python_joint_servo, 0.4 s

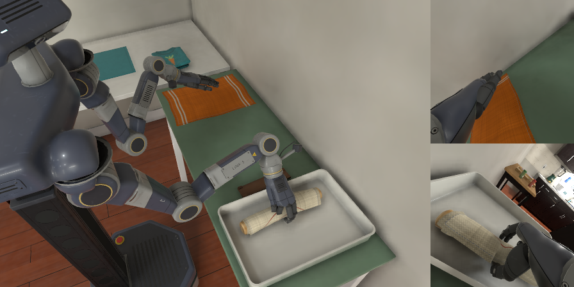R joints -7 41 -1 62 -37 -104 88, 566 -263 832, 0 0 -100, 2 -100 0, 60, tips 15 9 124, 24 85 126, 7 85 125, -10 40 65, -22 40 57. L joints -14 19 43 117 8 -91 -27, 470 303 927, 14 0 -99, -99 -3 -14, 29, tips 55 -104 74, 27 -143 97, 5 -153 102, -17 -145 97, -40 -123 85. Torso joints 574. Base. Camera 221 -670 1681, 21 66 -72, 93 -36 -6
right.servo_j([-0.120, 0.715, -0.017, 1.078, -0.653, -1.815, 1.533])
right.gripper.move(0.060)
right.move_thumb(0.015, 0.009, 0.124)
right.move_index(0.024, 0.085, 0.126)
right.move_middle(0.007, 0.085, 0.125)
right.move_ring(-0.010, 0.040, 0.065)
right.move_little(-0.022, 0.040, 0.057)
left.servo_j([-0.248, 0.336, 0.745, 2.049, 0.139, -1.593, -0.468])
left.gripper.move(0.029)
left.move_thumb(0.055, -0.104, 0.074)
left.move_index(0.027, -0.143, 0.097)
left.move_middle(0.005, -0.153, 0.102)
left.move_ring(-0.017, -0.145, 0.097)
left.move_little(-0.040, -0.123, 0.085)
torso.move(0.574)
base.move(0.000, 0.000, 0.000)

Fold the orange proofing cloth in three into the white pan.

right.servo_j([-0.121, 0.719, -0.018, 1.087, -0.655, -1.827, 1.526])
right.gripper.move(0.061)
right.move_thumb(0.015, 0.008, 0.124)
right.move_index(0.023, 0.085, 0.126)
right.move_ring(-0.010, 0.040, 0.066)
right.move_little(-0.021, 0.040, 0.058)
left.move_middle(0.005, -0.153, 0.101)
